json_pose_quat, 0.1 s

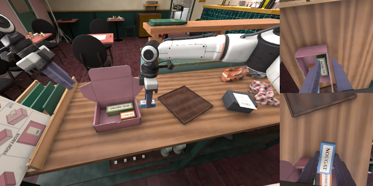R 500 -133 117, -1 0 -100, -99 13 0, 36. L 598 216 215, -1 -42 -91, 100 1 -1, 30. Base. Head -12 42. Camera 152 -17 510, 73 -16 -67, -21 -98 0
{"right": {"position": [0.500, -0.133, 0.117], "rotation": [0.003, 0.661, -0.750, 0.000], "gripper": 0.036}, "left": {"position": [0.598, 0.216, 0.215], "rotation": [0.149, 0.688, 0.693, -0.157], "gripper": 0.030}, "base": [0.000, 0.000, 0.000], "head": [-0.211, 0.734]}

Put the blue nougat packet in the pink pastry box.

{"right": {"position": [0.499, -0.087, 0.116], "rotation": [0.000, 0.703, -0.711, -0.003], "gripper": 0.034}, "left": {"position": [0.598, 0.216, 0.214]}}
